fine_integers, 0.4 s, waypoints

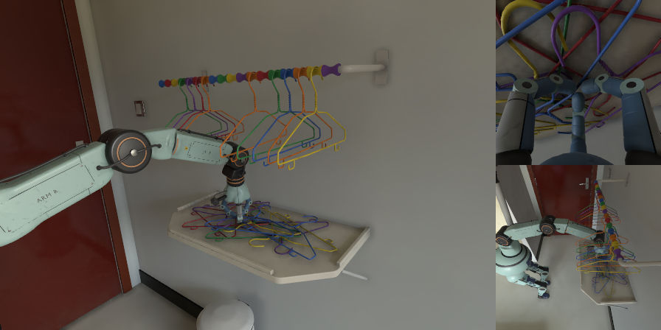R 696 -50 21, 16 17 -97, 64 73 23, 9, tips 0 -12 133, 11 7 133, -11 6 133. Base. Camera -37 -719 490, 74 61 -27, 62 -78 -7
69619,-4976,2145,10740,28312,3287,859,0,-1159,13292,1121,658,13304,-1060,624,13288,0,0,0

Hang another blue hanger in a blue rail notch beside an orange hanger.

69619,-4977,2146,10740,28312,3286,0,0,-921,13241,472,283,13273,-624,343,13276,-2,0,0
